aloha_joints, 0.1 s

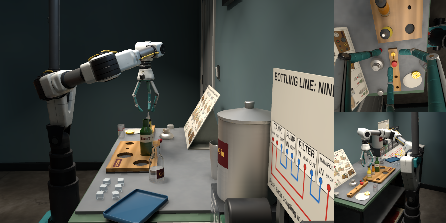R joints 112 37 -89 100 -76 99 101, 490 -84 193, 3 -1 -100, -80 61 -3, 52, tips 0 -33 199, 28 16 200, -28 16 200. Torso joints 290. Base. Camera 617 -1605 481, -2 98 -19, 100 2 -2
[1.956, 0.648, -1.549, 1.745, -1.331, 1.723, 1.767, 0.30, 0.000, -0.033, 0.199, 0.028, 0.016, 0.200, -0.028, 0.016, 0.200, 0.290, 0.000, 0.000, 0.000]

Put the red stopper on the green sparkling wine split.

[1.887, 0.544, -1.572, 1.737, -1.376, 1.647, 1.808, 0.30, 0.000, -0.032, 0.199, 0.028, 0.016, 0.200, -0.028, 0.017, 0.200, 0.290, 0.000, 0.000, 0.000]
